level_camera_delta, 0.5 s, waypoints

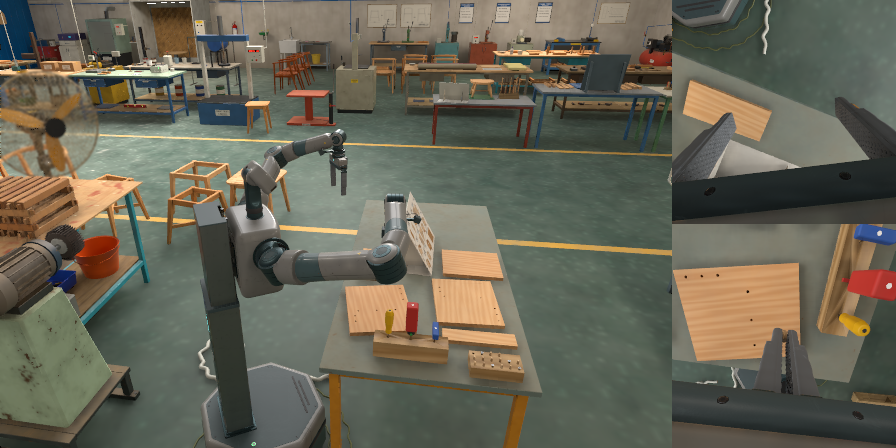R 206 923 1531, 1 100 0, -16 0 -99, 6. L 1 862 2188, 0 100 0, -36 0 93, 128. Base. Camera 1220, -1 44 90, 100 1 0

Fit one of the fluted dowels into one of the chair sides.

R399667576501500501494 L500500500500500500500 B500500500
